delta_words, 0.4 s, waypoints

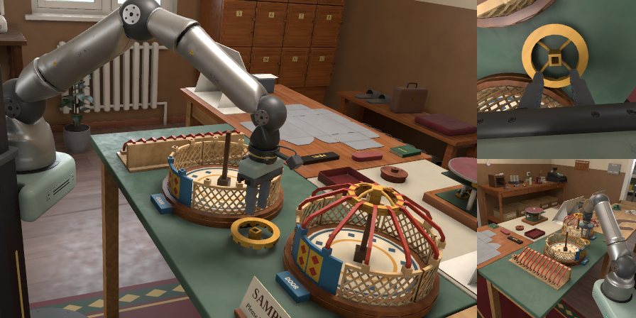R 92 517 946, -1 100 0, -63 0 -78, 36. Base. Camera 596, 4 39 92, 100 -10 0

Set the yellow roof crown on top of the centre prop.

R right 6 down 68 near 3 cw 2 B500500500
